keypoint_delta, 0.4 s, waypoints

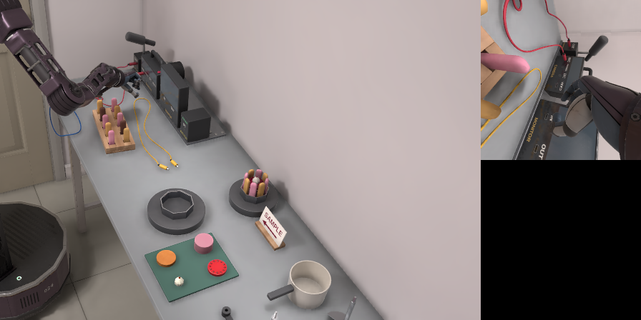R -241 1193 1748, 73 69 5, -6 0 100, 15, tips 14 20 91, 14 58 92, 6 36 63, -8 34 55, -18 33 50. Base. Camera 1295, 7 64 76, 99 -11 0

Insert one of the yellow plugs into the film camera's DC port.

R565505369486498445508498453t500500499i500500500m500500500r500500499l500500500 B500500500
